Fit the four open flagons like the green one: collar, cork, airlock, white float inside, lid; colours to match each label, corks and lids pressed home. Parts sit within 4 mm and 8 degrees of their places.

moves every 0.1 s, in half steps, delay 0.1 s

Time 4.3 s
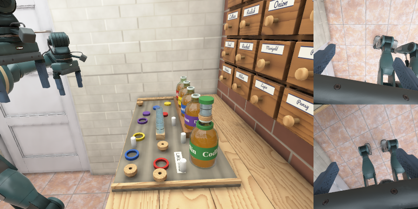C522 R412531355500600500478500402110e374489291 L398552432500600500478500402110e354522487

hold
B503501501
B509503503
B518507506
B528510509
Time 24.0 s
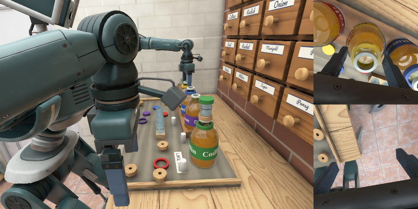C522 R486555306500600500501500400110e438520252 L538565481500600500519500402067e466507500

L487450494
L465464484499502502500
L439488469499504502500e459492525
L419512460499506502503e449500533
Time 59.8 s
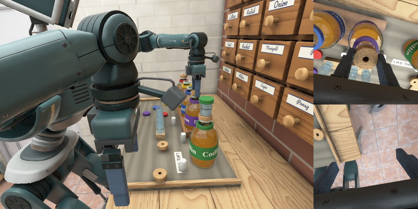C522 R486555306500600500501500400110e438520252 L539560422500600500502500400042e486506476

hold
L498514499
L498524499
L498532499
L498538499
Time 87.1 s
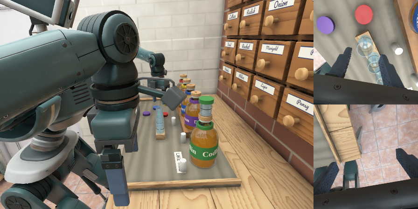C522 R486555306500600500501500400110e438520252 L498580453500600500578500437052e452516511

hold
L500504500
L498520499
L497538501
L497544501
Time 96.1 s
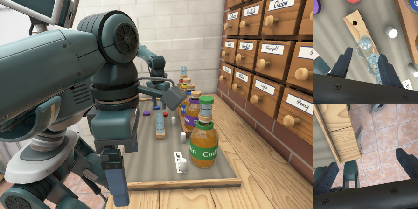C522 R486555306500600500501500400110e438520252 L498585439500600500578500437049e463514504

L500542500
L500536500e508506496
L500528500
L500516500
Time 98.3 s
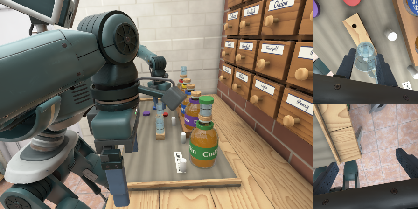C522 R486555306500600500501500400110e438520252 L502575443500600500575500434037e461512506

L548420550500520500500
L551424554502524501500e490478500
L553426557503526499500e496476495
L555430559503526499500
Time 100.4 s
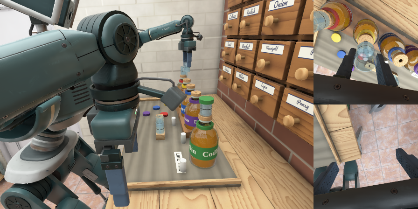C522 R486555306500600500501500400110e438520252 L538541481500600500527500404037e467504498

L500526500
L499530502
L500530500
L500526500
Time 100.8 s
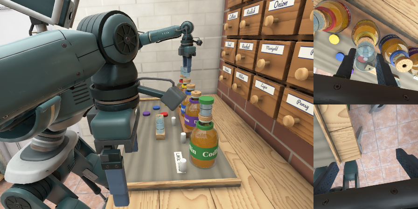C522 R486555306500600500501500400110e438520252 L538548481500600500528500404037e467506500

L500516500
hold
hold
L500502500499500502512
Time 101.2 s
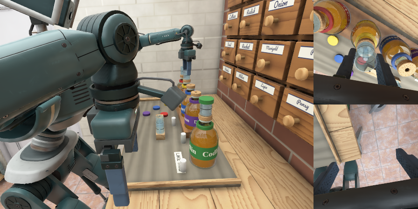C522 R486555306500600500501500400110e438520252 L538550481500600500528500404037e467507500

hold
hold
hold
L500490500
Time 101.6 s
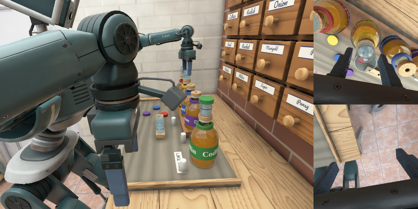C522 R486555306500600500501500400110e438520252 L538550481500600500528500404049e467507500

L500472500
L498454496
L492442487
L480454469500494500500
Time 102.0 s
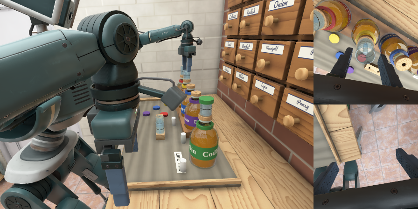C522 R486555306500600500501500400110e438520252 L537542480500600500527500404049e467504498

L463482444500484500500
L450512428500478500500
L444530421500474500500e479502517
L444542421498474499500e484502513
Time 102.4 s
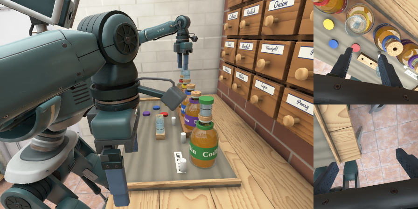C522 R486555306500600500501500400110e438520252 L528542466500600501541501409049e464503501

L444550421497474501500e493504507
L448554424497474501500
L448556426499474502500
L449560429499474502500
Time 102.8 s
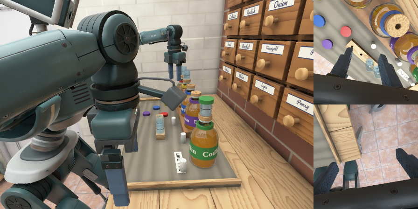C522 R486555306500600500501500400110e438520252 L516553450500600501558500418049e463505502

L451562430499476502500
L452564431498476499500
L454566433498476499500e524504482
L456566436497480501500e527502477
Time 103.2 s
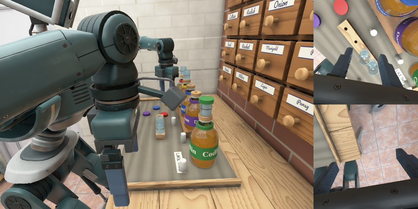C522 R486555306500600500501500400110e438520252 L506567436501600501572500430049e467506499

L459566443499484502500
L469556457499488502500
L479540474
L488522485
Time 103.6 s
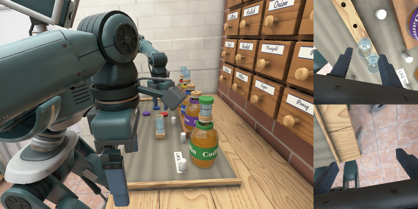C522 R486555306500600500501500400110e438520252 L499580426500600500577500437049e473508495

hold
hold
L502500501
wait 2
L498520499
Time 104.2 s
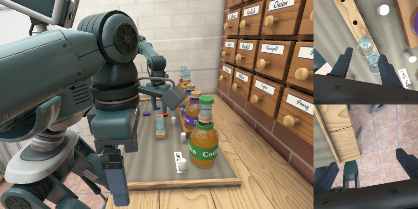C522 R486555306500600500501500400110e438520252 L498580426500600500577500437049e473509494

L498538499
L497544501
L500540500
L500536500
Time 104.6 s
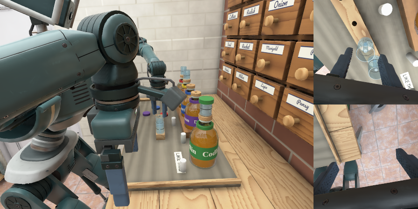C522 R486555306500600500501500400110e438520252 L498587426499600500577500437049e475513494

L500530500
L499518502
hold
L500500500
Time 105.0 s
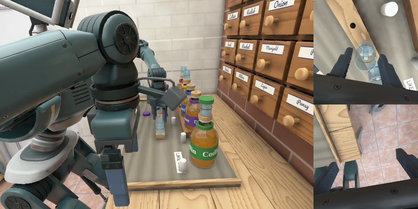C522 R486555306500600500501500400110e438520252 L498593426500600500577500437049e476515494

L500500500501500498486
hold
L500500500500500500500
hold
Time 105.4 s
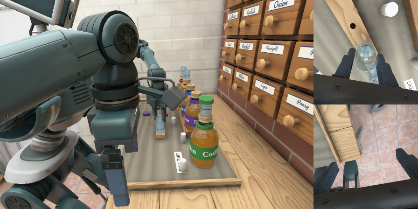C522 R486555306500600500501500400110e438520252 L498593426500600500577500437038e476515493

hold
hold
L500478500
L502454501e491474503
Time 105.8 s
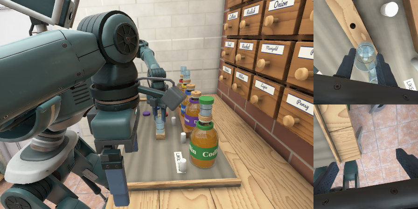C522 R486555306500600500501500400110e438520252 L498591426500600500578500437037e476514494

L511428505e484462506
L523410513500504500500
L536402522500512500500
L548404530500520500500
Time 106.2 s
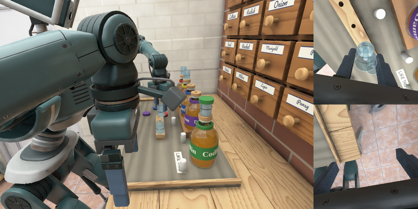C522 R486555306500600500501500400110e438520252 L502573428500600500575500434037e471507496

L555408537500524500500
L558412539500526500500
L560416540502528501500e497474491
L564418541503532499500
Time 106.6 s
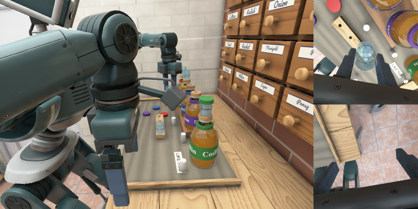C522 R486555306500600500501500400110e438520252 L514554436500600499561500421037e469502496

L569424544501534498500
L574432548501534498500
L576448552503536499500
L573462549503536499500
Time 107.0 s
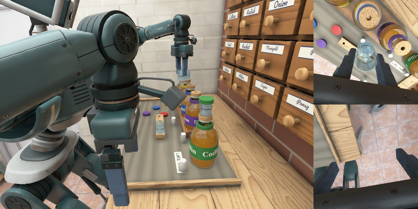C522 R486555306500600500501500400110e438520252 L530539446500600500539500408037e472499491

L556482538500524500500
L536496525501512498500
L518502512
hold
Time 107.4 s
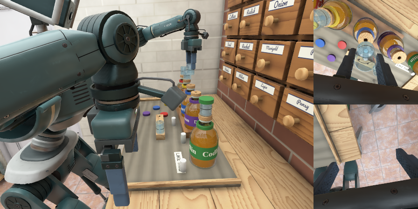C522 R486555306500600500501500400110e438520252 L538537452500600500527500404037e475500488

L502500501
hold
L500502500
L499518497
L498534499
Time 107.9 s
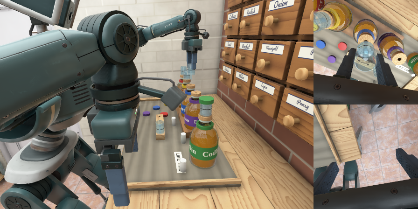C522 R486555306500600500501500400110e438520252 L539538451501600500527500404037e475500488

L498536499
L498528499e498504506
L498528499
L500530500
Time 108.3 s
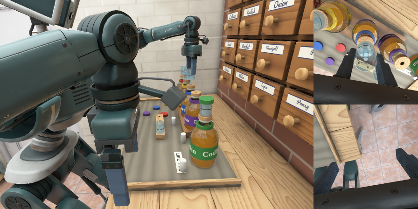C522 R486555306500600500501500400110e438520252 L538544451500600500528500404037e475502490

L500530500
L500526500
hold
L500506500
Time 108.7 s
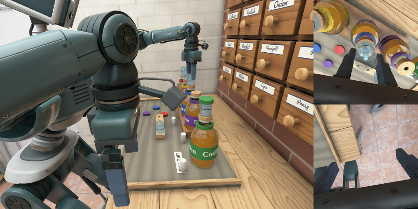C522 R486555306500600500501500400110e438520252 L539550451501600500528500404038e475504491

hold
hold
L500500500
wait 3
L500500500500500500512
hold
hold
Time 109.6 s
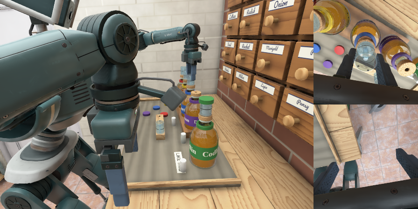C522 R486555306500600500501500400110e438520252 L539550451500600500528500404042e475504491

hold
L500494500
L500476500
L496458495
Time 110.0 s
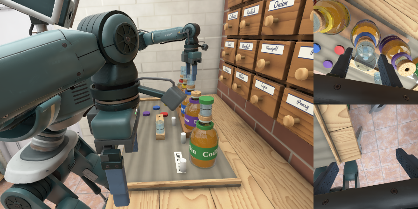C522 R486555306500600500501500400110e438520252 L538548452500600500528500404049e475504490

L487450487500502500500
L473458472499504502500
L453482451499508502500
L437506433500512500500
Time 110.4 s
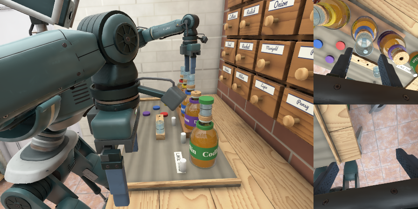C522 R486555306500600500501500400110e438520252 L534540447500600500526500403049e474500490

L429526426500516500500
L428538427499516502500e498500503
L432548430499514502500e503504499
L435556432499514502500e509506494
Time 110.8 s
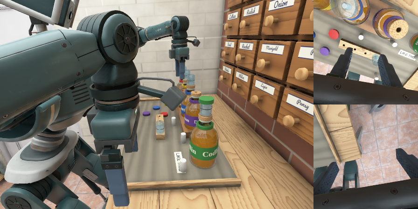C522 R486555306500600500501500400110e438520252 L519546432500600500515500401049e474501491

L439566437499514502500
L443572442499512502500
L448578448500510500500
L455582455498510499500
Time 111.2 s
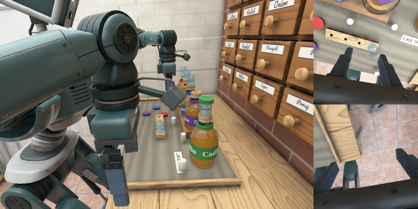C522 R486555306500600500501500400110e438520252 L506561420500600501506501400049e478504488

L463584463e523526480
L472576474499504502500
L482556483
L491534492
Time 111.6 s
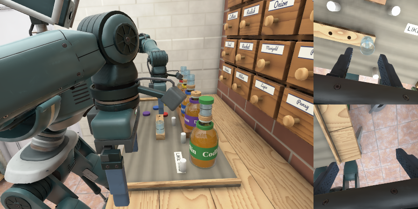C522 R486555306500600500501500400110e438520252 L499577413500600500501500400049e482510484

hold
hold
hold
L500500500
hold
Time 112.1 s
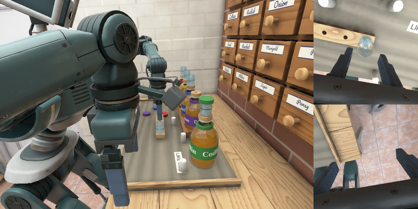C522 R486555306500600500501500400110e438520252 L499580412500600500501500400049e483510484

L500516500
L500534500
L498544499
L498542499
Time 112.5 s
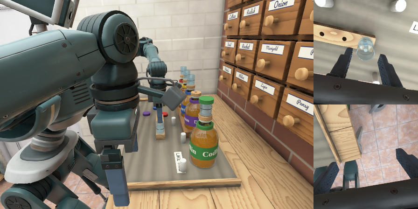C522 R486555306500600500501500400110e438520252 L499586412500600500501500400049e484514483

L499536502
L500530500
L500520500
hold
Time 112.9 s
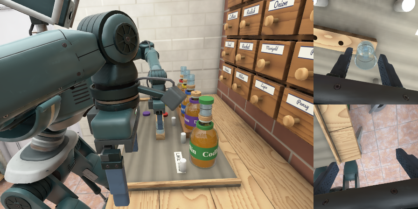C522 R486555306500600500501500400110e438520252 L498592412500600500502500400049e485517483

hold
L500498500500500500486
hold
hold
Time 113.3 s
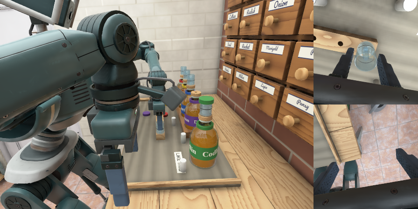C522 R486555306500600500501500400110e438520252 L498592412500600500502500400038e485517483

hold
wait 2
L500480500
L502458501e492472504
L506430502e487460508
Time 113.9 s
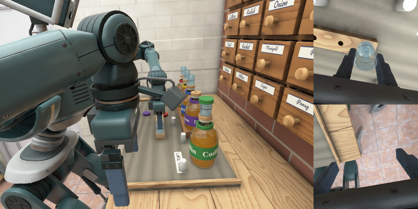C522 R486555306500600500501500400110e438520252 L499590412500600500502500400037e484514483

L513412502e484456509
L527402506e484458506
L539402510e486462503
L549404514e488464499
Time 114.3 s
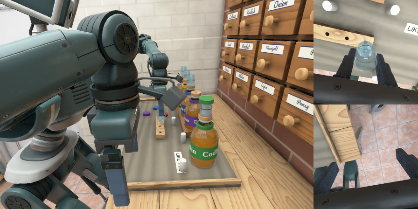C522 R486555306500600500501500400110e438520252 L502571413500600500501500400037e481506484

L556408514
L564414517
L569418520501500498500
L573424520
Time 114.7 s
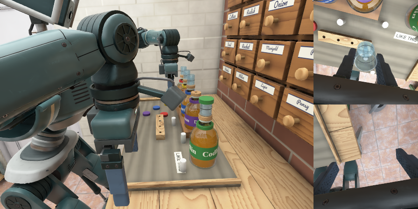C522 R486555306500600500501500400110e438519252 L515551416499600500501500400037e480500482

L579432522
L584446523
L581464523e515488460
L563482518501498498500
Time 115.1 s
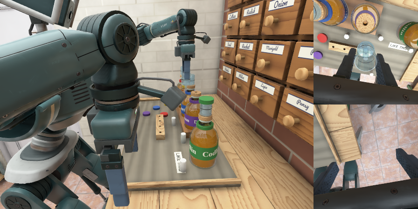C522 R486555306500600500501500400110e438520252 L532538420499600499501499400037e483497474

L540496512
L518502505
hold
hold
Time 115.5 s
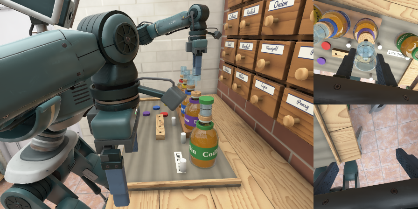C522 R486555306500600500501500400110e438520252 L539537422500600500502500400037e484497471

hold
L500518500
L498534499
L498538499
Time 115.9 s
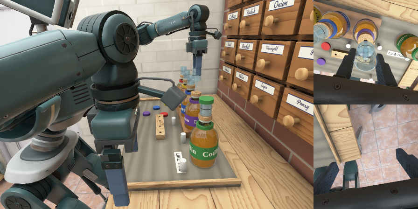C522 R486555306500600500501500400110e438520252 L539539422500600500502500400037e485498472

L500530500
L499528502
L500530500
L500528500
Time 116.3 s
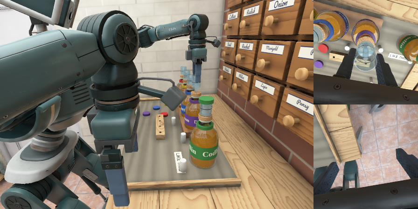C522 R486555306500600500501500400110e438520252 L539546422500600500502500400037e485501474

L500526500
L498516499
hold
hold
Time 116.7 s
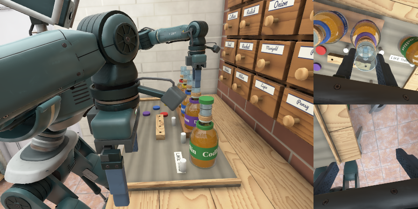C522 R486555306500600500501500400110e438520252 L539550422500600500502500400037e485503474

L500500500
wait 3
L500500500500500500512
hold
hold
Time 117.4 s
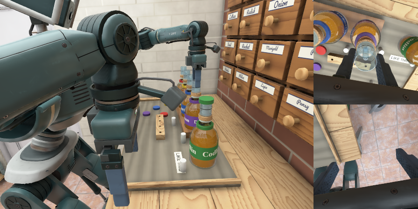C522 R486555306500600500501500400110e438520252 L539550422500600500502500400047e485503474

hold
L500494500
L500476500
L499458494
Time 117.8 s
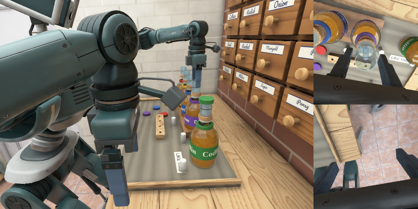C522 R486555306500600500501500400110e438520252 L539548422500600500502500400049e485502474

L493448481
L487448462500502500493
L477460434500504500500
L470478409500506500488
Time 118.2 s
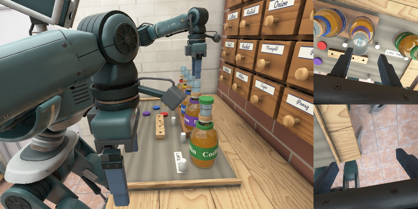C522 R486555306500600500501500400110e438520252 L535537412500600500500500400038e486497468

L466494397500508500500
L466508397500508500497e513488439
L466520397500508500500
L468530401500506500500
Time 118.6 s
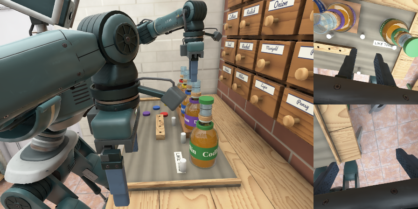C522 R486555306500600500501500400110e438520252 L528539393501600501495501400034e489495455

L467542405499506502500
L470554412499506502500
L472566420498506499500
L475576430498506499500
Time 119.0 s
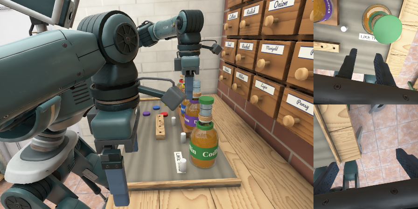C522 R486555306500600500501500400110e438520252 L522550374500600500491500400034e492499442

L478586439
L483592450500504500500e510536461
L486598464
L489598473
